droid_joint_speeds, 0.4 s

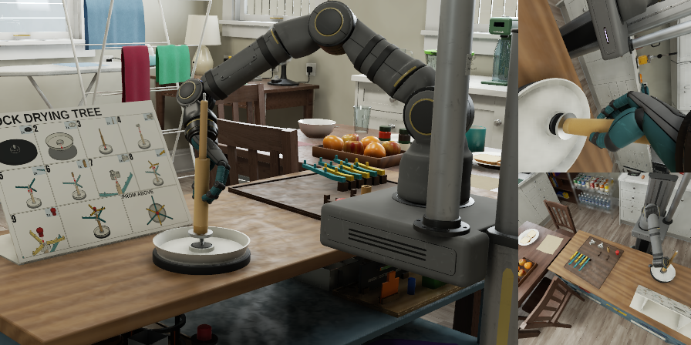R joints -9 50 23 78 20 81 -171, 395 272 127, -2 47 -88, -100 -4 1, 21, tips 13 21 104, 18 55 106, 4 55 105. Torso joints 579. Base. Camera -724 1235 495, 69 -69 -21, -70 -71 2

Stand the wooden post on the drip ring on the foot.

[-0.01, 0.08, -0.01, -0.03, -0.02, -0.03, -0.01, 0.92, 0.000, 0.000, 0.000, 0.000, 0.000, 0.000, 0.000, 0.000, 0.000, 0.000, 0.000, 0.000, 0.000]
